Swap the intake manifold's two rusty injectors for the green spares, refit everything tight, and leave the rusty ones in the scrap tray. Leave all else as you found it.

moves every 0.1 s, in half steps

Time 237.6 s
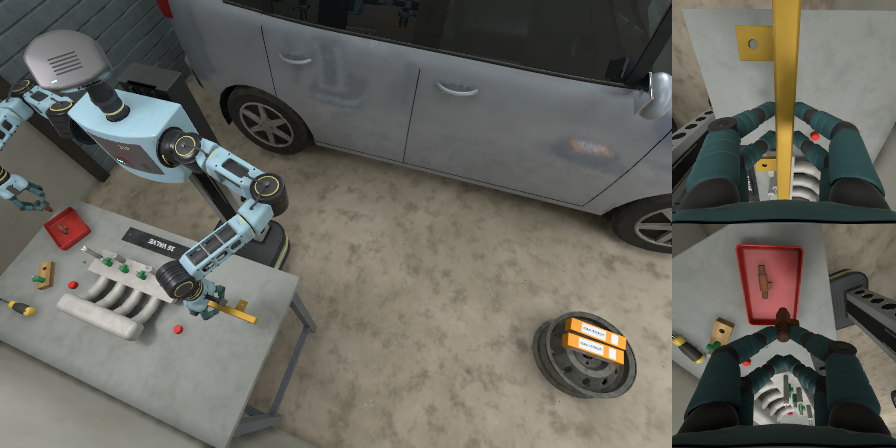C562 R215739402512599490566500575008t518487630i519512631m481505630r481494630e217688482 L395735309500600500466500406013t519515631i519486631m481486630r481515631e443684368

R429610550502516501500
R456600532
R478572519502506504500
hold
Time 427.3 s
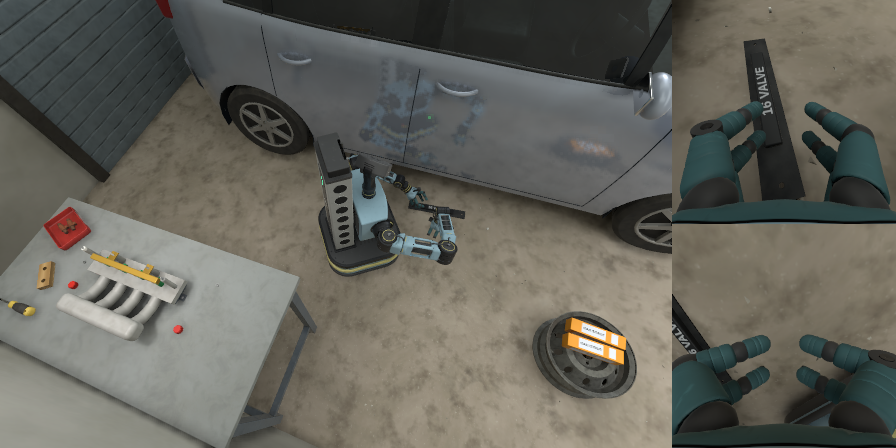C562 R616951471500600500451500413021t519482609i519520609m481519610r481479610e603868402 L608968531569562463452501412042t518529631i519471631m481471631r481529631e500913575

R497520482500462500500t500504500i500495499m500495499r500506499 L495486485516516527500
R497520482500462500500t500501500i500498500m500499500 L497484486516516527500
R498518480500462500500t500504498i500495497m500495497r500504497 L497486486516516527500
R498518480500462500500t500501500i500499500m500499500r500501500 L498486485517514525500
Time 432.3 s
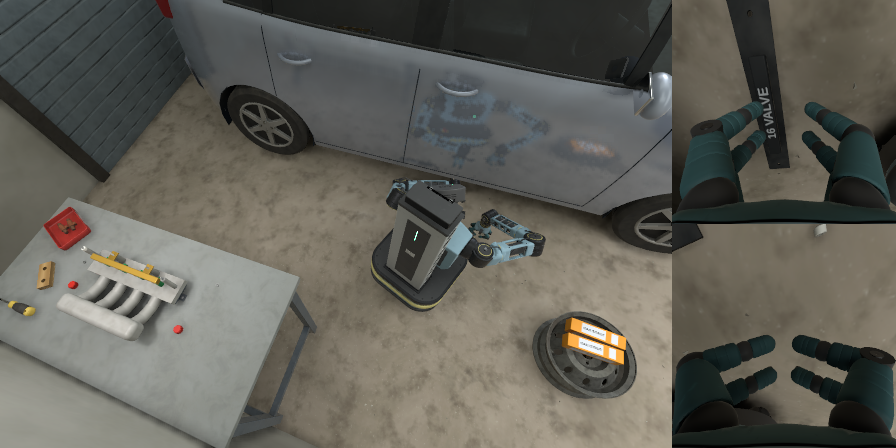C562 R687966473500600500586500449014t519485609i519515609m481515609r481485609e711871413 L643959518500600500465500406042t518529631i519471631m481471631r481529631e567908521

B527454547
B524459541
B520464535
B517471529
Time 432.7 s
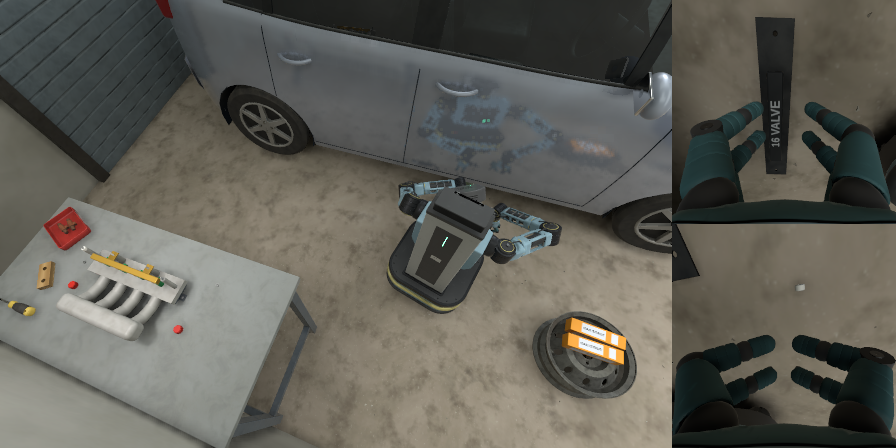C562 R700966482500600500592500461014t519485609i519515609m481515609r481485609e732871425 L651959521500600500478500403042t518529631i519471631m481471631r481529631e575908514

B513478522
B508485515
B504491508
hold
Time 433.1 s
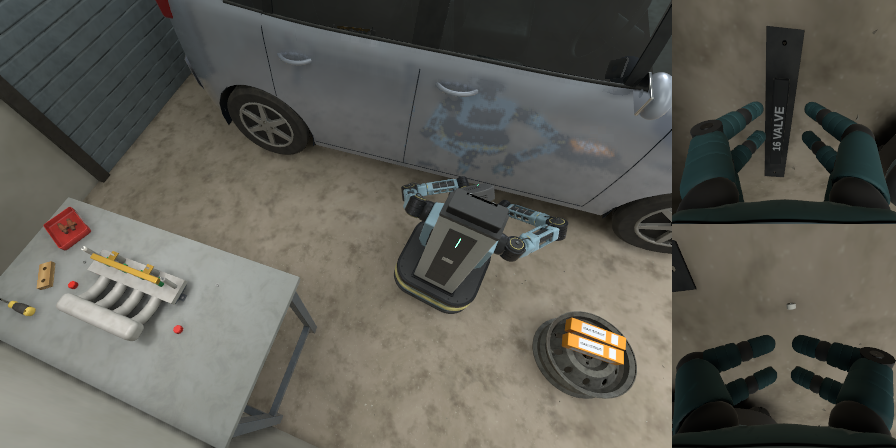C562 R705966486500600500594500465014t519485609i519515609m481515609r481485609e739871431 L654959523500600500483500402042t518529631i519471631m481471631r481529631e578908512

hold
hold
hold
R503518495494494501500t500505500i500495500m500495500r500505500 L480518506500502500500
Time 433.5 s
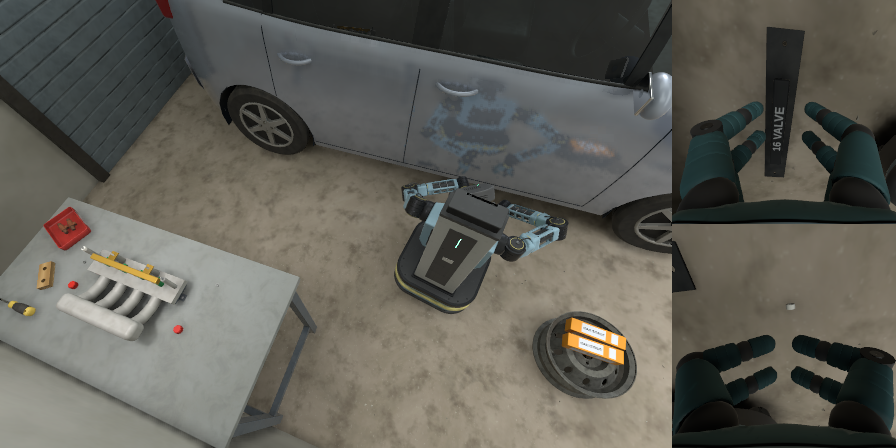C562 R705966486500600500594500465014t519485609i519515609m481515609r481485609e739871431 L654959523500600500482500402042t518529631i519471631m481471631r481529631e578908512

R506540490489490503500 L457536516500506500500
R510562485482484505500t500505500m500495500r500505500 L436556523500508500500
R513572482480482506500t500505500i500495500m500495500r500505500 L426566527500508500500
R512574484480482506500t500505500i500495500m500495500r500505500 L424570528500508500500
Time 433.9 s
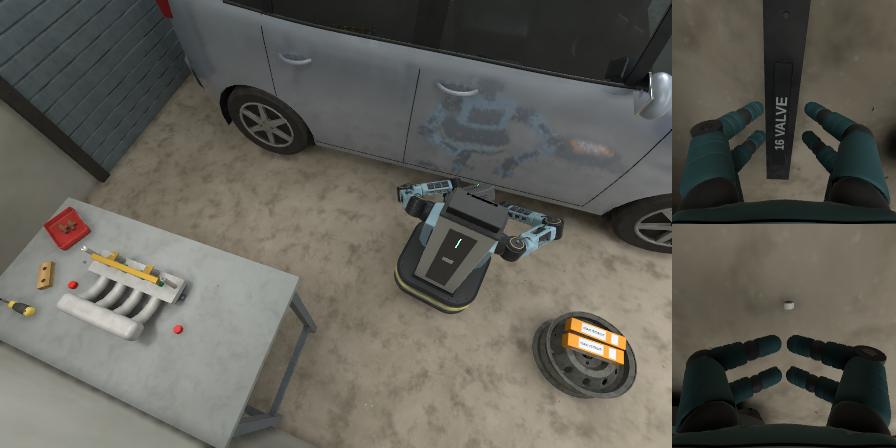C562 R707975484498600491596499472002t519491609i519510609m481509609r481491609e737876434 L645967526500600500479500402042t518529631i519471631m481471631r481529631e570908511

R511570486484484507500t500505500m500495500r500505500 L427572525500508500500
R507560493491490504500t500501500i500499500m500499500r500501500 L446566518
R506548499t500502498i500497498m500497498r500503498 L466558512500504500500
R503530507t500502498 L484548507
